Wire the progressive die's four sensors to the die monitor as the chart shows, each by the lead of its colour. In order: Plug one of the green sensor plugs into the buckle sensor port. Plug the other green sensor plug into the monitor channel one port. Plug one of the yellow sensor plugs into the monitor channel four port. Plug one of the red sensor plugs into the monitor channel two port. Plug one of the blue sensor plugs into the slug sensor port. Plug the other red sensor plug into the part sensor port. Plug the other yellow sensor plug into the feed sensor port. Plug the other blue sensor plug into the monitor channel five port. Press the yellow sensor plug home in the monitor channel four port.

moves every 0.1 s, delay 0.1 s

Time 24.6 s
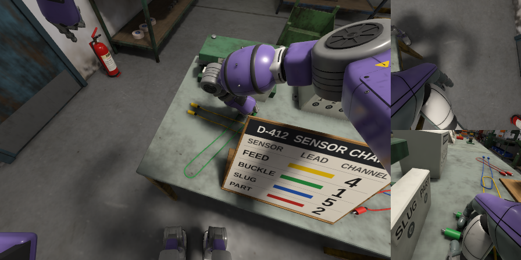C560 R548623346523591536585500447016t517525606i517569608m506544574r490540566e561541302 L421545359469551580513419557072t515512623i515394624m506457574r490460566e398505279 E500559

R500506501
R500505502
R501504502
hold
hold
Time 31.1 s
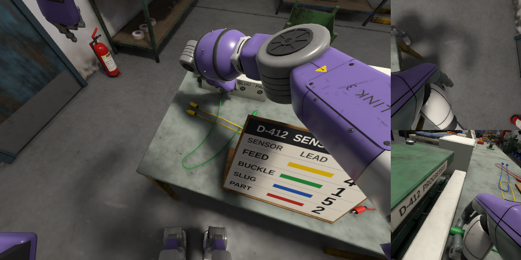C560 R531615366515592537593500463001t515536604i518559607m506545562r490543556e539543303 L421544359469551580513419556072t515512623i515394624m506457574r490460566e398505280 E500559

hold
hold
R501500505e500505499
R501500504e503506499
R501500502e503504500
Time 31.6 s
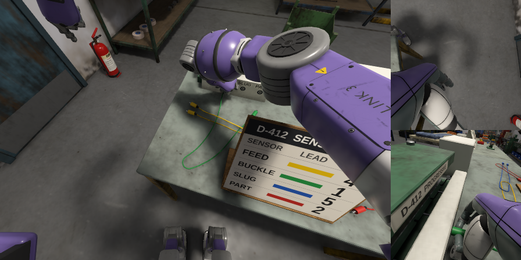C560 R531615366515592537593500462001t514536604i518559608m506545562r490543556e539544303 L421544359469551580513418556072t515512623i515394624m506457574r490460566e398505280 E500559

R500500501e502502500
R500500500e502501500
R499500499
R499500499
hold
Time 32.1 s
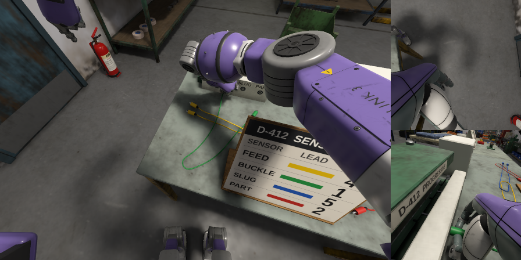C560 R531615365515592537593500463001t516536605i519559608m506545562r490543556e541545302 L421545359469551580513419557072t515512623i515394624m506457574r490460566e398505279 E500559

Rt503512493i503485491
Rt502508496i502489494m500501499r500501499
Rt502506498i502491496
R499500497t502507497i502490495
R498500494m500500501r500499501
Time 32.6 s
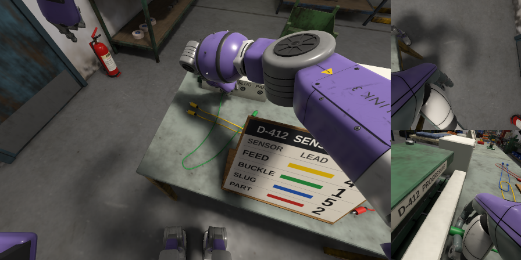C560 R531615365515592537593500463003t516535605i519559608m506546562r490544555e541544302 L421545359469551580513419557072t515512623i515394624m506457574r490460566e398505279 E500559

R497500492t501510495i501488493
R497500491t500512493i502487492
R497500491t500514492i503485491
R497500491t501516491i504484490
Rt501518489i504482488
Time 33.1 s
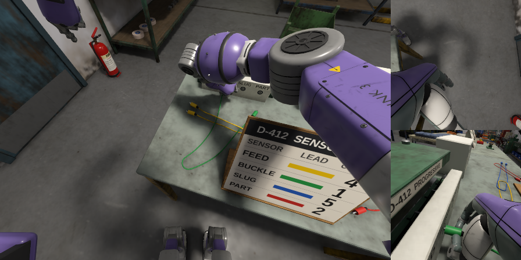C560 R530615361515592537593500463002t518535605i519558608m506546563r490543556e544544302 L421545359469551580513419557072t515512623i515394624m506457574r490460566e398505279 E500559

hold
Rt501513493i503486491
Rt501509496i502490494m500500499r500501499
Rt501506497i502492495
hold
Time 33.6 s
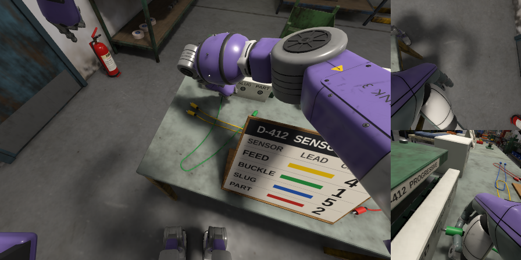C560 R529615360515592537593500463002t516535605i518559608m506546562r490543555e544543302 L421545359469551580513419557072t515512623i515394624m506457574r490460566e398505279 E500559

R500500499501501500500i502491495
R500501499502503499500
R501501500502504499500
R500501500502504499500
R500500501502503499500
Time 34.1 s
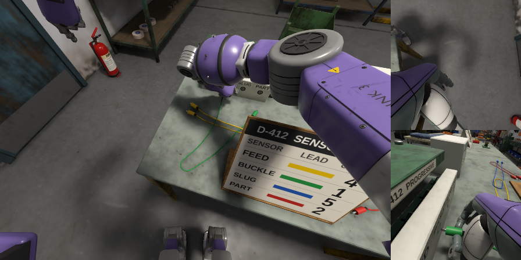C560 R530616360518590539591500458002t516535605i519559608m506546562r490544555e543544302 L421545359469551580513419557072t515512623i515394624m506457574r490460566e398505279 E500559

R501500502
R501500503
R501500504
R501500504
R502500504
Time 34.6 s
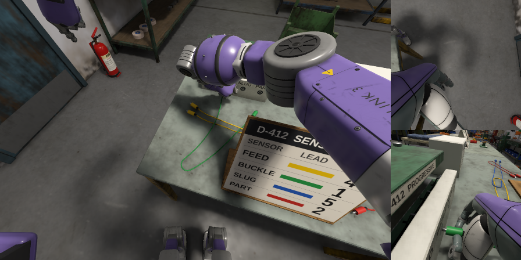C560 R530616361519590539590500457002t516535605i519559608m506546562r490544555e542545302 L421545359469551580513419557072t515512623i515394624m506457574r490460566e398505279 E500559

Rt500508496i501489494m500500501r500499501
R501500503t501510495i502487493
Rt502512494i503485492
Rt503514492i504484490
Rt503515492i503482489
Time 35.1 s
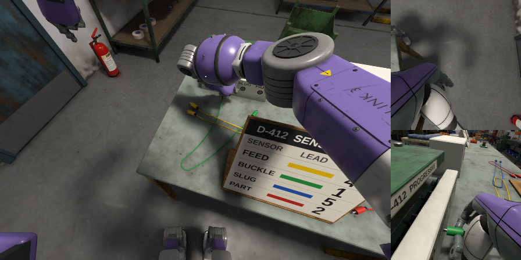C560 R531616362519590539590500457002t515536604i518559608m506546563r490543556e541545302 L421545359469551580513419557072t515512623i515394624m506457574r490460566e398505279 E500559

R500500504t503516491i504482488
R501500506
R502499509500501500500
R502499511
R501499512
R502498513t506513494i504481488e489507497
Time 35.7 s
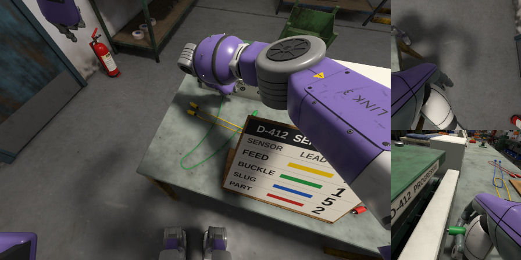C560 R531616364519590539590500456000t512538602i518559608m506546563r490543556e538546302 L421545359469551580513419557072t515512623i515394624m506457574r490460566e398505280 E500559

R502499510500500500500e491507497
hold
R502498508
hold
hold
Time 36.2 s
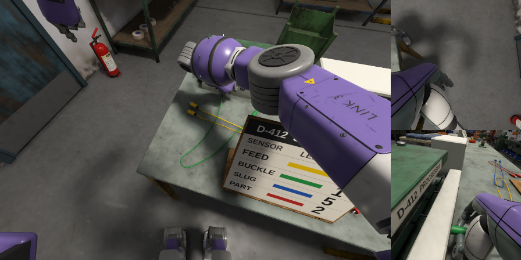C560 R531616366520590538589500455000t512538602i518559608m506546562r490543556e536548301 L421545359469551580513419556072t515512623i515394624m506457574r490460566e398505280 E500559

R502498506
R501499504
R501499502t507513495
R500499501e505503500
R500499500
R500500499
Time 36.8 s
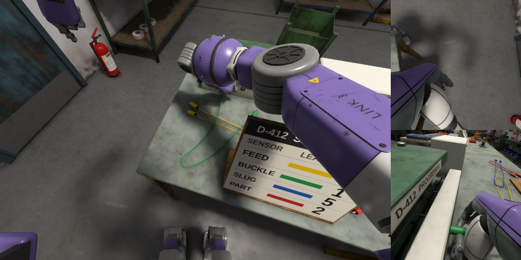C560 R531616365520590539590500455000t513538602i518559608m506546563r490543556e538549301 L421545359469551580513419557072t515512623i515394624m506457574r490460566e398505279 E500559

R500500499
hold
Rt505511495i503486491
Rt504509496i502487492
Rt503507497i502490494
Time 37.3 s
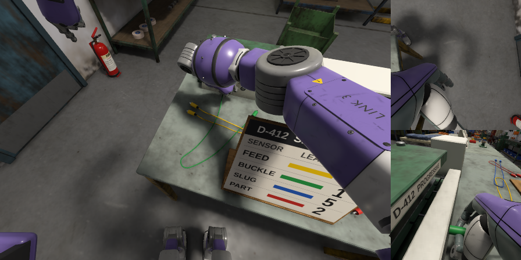C560 R531616364519590539590500456000t514537603i518558608m506546563r490543556e539549301 L421545359469551580513419557072t515512623i515394624m506457574r490460566e398505279 E500559

Rt501503499i499496498
Rt499500500i496500500
Rt499499500i499500500
Rt500497500i500501499
R500500500t500497501
Rt500494502i499506499m500499502r500499502
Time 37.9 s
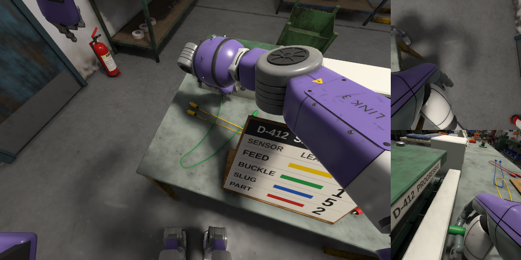C560 R531616364520590539590500456004t514535603i519561609m506546563r490543556e539549301 L421545359469551580513419557072t515512623i515394624m506457574r490460566e398505279 E500559

Rt501491502i498508499m500499505r500499505
Rt502494501i498506499m500500506r500497506
Rt503498501i499502500m500500506r500498506
R500499499t502500501m500501506r500499505
R498490495m500500505r500500504
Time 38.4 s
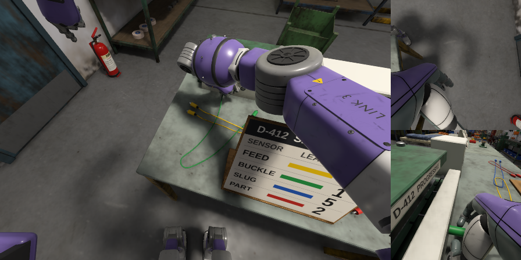C560 R531616364519590539590500456014t516527606i517568608m506545570r490540563e539549301 L421545359469551580513419557072t515512623i515394624m506457574r490460566e398505279 E500559

R496478491t501498500i500501500m500500506
R496465485500502500500m500499504
R497458478500503500500t500499500m500499501
R499454475500504500500e522463505
R501454474499505500500e516454503
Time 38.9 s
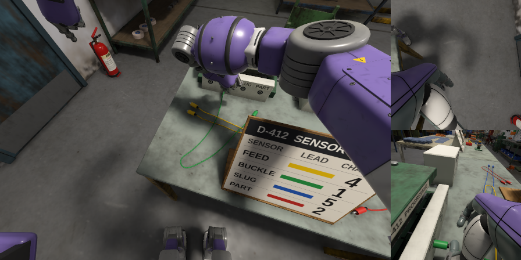C560 R529600356520590539589500454016t517525606i517569608m506544575r490540566e548540303 L421545359469551580513419557072t515512623i515394624m506457574r490460566e398505279 E500559

R503452472499506500500e514450500
R507454471499506500500e515449496
R516462470498506500500e519452492
R526470470498506500500e525453488
R533493473498505501500e530475490
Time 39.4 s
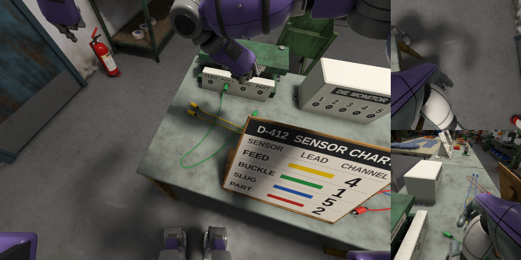C560 R534577341524590537584500446016t517525606i517569608m506544574r490540566e558515302 L421545359469551580513419557072t515512623i515394624m506457574r490460566e398505279 E500559

R536517477499504500500e532497492
R530537483499504500500
R520547489499504500500
R513550493
R511549495499502500500
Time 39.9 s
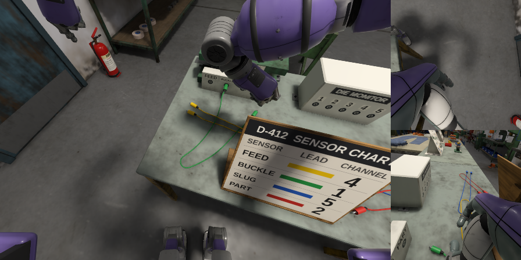C560 R548592331526590534580500440016t517525606i517569608m506544574r490540566e571514299 L421545359469551580513419557072t515512623i515394624m506457574r490460566e398505279 E500559

R510543500
R508533504
R506525506
R505519506
R503510504501501500500
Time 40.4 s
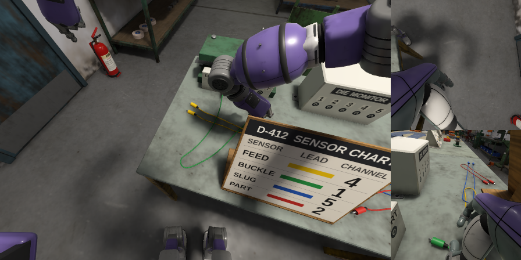C560 R553611332526591533579500439016t517525606i517569608m506544574r490540566e570527301 L421545359469551580513419557072t515512623i515394624m506457574r490460566e398505279 E500559

hold
R500500500
hold
R501501500
R502507503
R504515506499500501500
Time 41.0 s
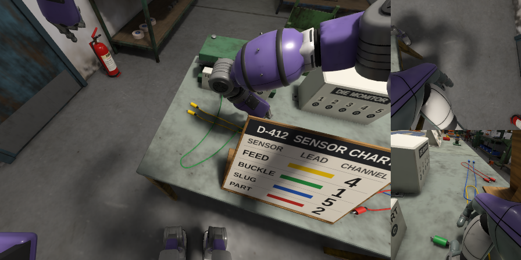C560 R554613333526590534579500438016t517525606i517569608m506544574r490540566e570529301 L421545359469551580513419557072t515512623i515394624m506457574r490460566e398505279 E500559

R506519507499501501500
R506520507
R505518506
R504514505
R503511504
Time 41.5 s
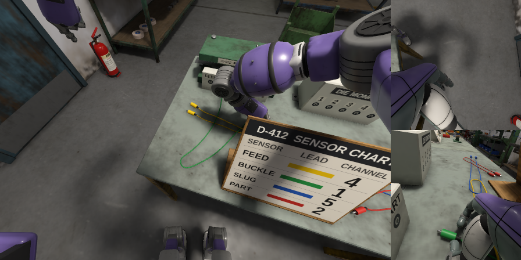C560 R557623336526591532578500437016t517525606i517569608m506544574r490540566e568537301 L421545359469551580513419557072t515512623i515394624m506457574r490460566e398505279 E500559

R502508503
R502505502
hold
hold
Rt500502500i500498500
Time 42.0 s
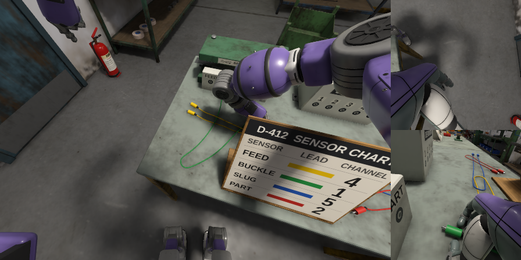C560 R558626338526591533578500437016t517526606i517568607m506544574r490540566e568538301 L421545359469551580513419557072t515512623i515394624m506457574r490460566e398505279 E500559

Rt501504500i501495500
hold
Rt500504501i500496501
R500501500i500496501
Ri500496501
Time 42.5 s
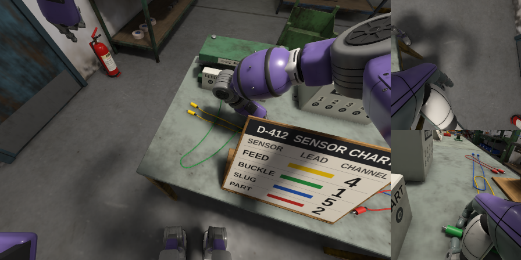C560 R558626338526591533578500437009t518530606i518563608m506544574r490540566e568538301 L421545359469551580513419557072t515512623i515394624m506457574r490460566e398505279 E500559

Rt500502500i501495500
Rt500503500i501495500
Rt500504500i501495500
Rt500502498i500497498
Rt500510495i501490494m500500497r500500498
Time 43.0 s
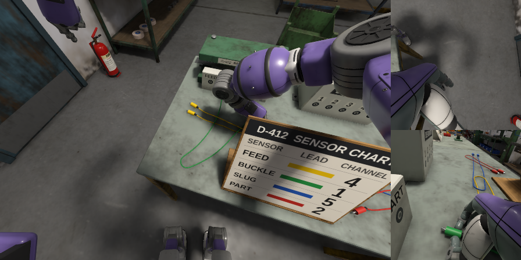C560 R558626338526591533578500437004t518532607i519558608m506544574r490540566e568538301 L421545359469551580513419557072t515512623i515394624m506457574r490460566e398505279 E500559

Rt502517490i503484489r500500497
Rt502518490i504484489m500500497
Rt502519490i504482489m500500497r500500497
Rt502514493i503486492m500500497r500500497
Rt501510496i502490495m500500497
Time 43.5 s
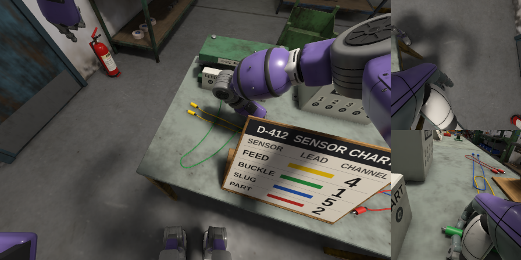C560 R558626338526591533578500437002t518534605i519557607m506544570r490540562e568538301 L421545359469551580513419557072t515512623i515394624m506457574r490460566e398505279 E500559

Ri502490495m500500497r500501497
R500499500t501513494i503487493m500500497
R500491500t501515492i503485491m500500497r500501497
R502481499t501514493i503486492m500500497r500501497e506483500
R510471492t501509496i502490495m500500497
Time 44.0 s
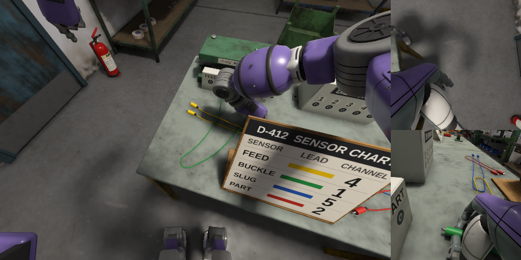C560 R558623338526591533578500437002t517534606i518558607m506544565r490541558e568537301 L421545359469551580513419557072t515512623i515394624m506457574r490460566e398505279 E500559

R520465483t501507497i502491496m500501498r500501498
R527464477t501509496i502490495r500501499
R530465475t501511494i502488493
R527470478t502513493i503486491
R522477482t502515492i503484490
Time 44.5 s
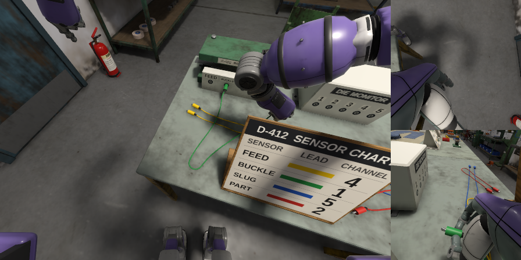C560 R570605327525591533578501438003t517534606i518558608m506545563r490543555e584522295 L421545359469551580513419557072t515512623i515394624m506457574r490460566e398505279 E500559

R512488490t502516491i504483489
R504496497i503484490
Rt502514493i503486491
Rt501509496i502490495m500501499r500501500
Rt501507496i501491495
